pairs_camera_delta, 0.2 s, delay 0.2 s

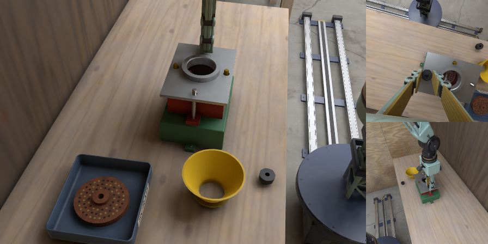R 61 -211 965, 0 70 72, -8 71 -70, 34. Camera 1555, 1 -70 -72

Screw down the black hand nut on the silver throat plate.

position x=-1 y=+0 z=+0 rotation rx=-0.2 ry=+25.6 rz=+26.6 grip=-33
